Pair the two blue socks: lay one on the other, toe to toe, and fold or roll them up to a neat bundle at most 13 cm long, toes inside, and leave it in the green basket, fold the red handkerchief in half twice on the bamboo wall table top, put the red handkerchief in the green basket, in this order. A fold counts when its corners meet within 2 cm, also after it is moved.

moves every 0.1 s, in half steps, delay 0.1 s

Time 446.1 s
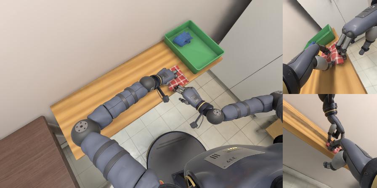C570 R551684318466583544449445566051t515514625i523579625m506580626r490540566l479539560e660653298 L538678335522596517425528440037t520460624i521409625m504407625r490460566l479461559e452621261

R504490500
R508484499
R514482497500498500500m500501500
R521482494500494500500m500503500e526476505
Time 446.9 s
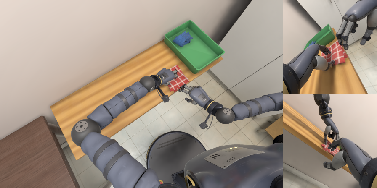C570 R559678315465584542446445564050t515514625i523579625m506579625r490540566l479539560e667647299 L538678335522596517425528440037t520460624i521409625m504407625r490460566l479461559e452621261

hold
hold
R500500500
L499502498
L498492496502496499500
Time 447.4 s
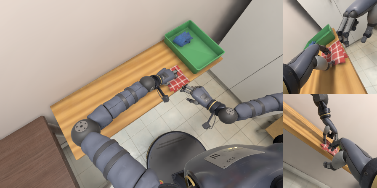C570 R560677315464584541446446564050t515514625i523579625m506579625r490540566l479539560e670645298 L538678335522596517425528440037t520460624i521409625m504407625r490460566l479461559e452621261

L498480494502492499500
L499476487501488497500
L505484476501484497500
L509494464502476499500
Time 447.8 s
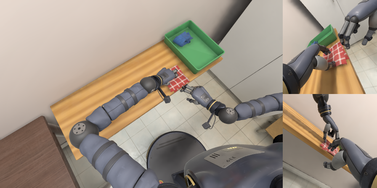C570 R560677315464584541446446564050t515514625i523579625m506579625r490540566l479539560e670645298 L538675334522596519429529436039t521463625i521409625m504407625r490460566l479461559e451621258

L512498461502472499500
L508504471504478498500
L503508486502488499500
L500508496
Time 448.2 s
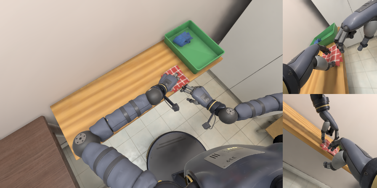C570 R560677315464584541446446564050t515514625i523579625m506579625r490540566l479539560e670645298 L540674326519595524441531425040t521463625i521409625m504407625r490460566l479461559e451632251

hold
hold
hold
R483510507500510500500 L503506501
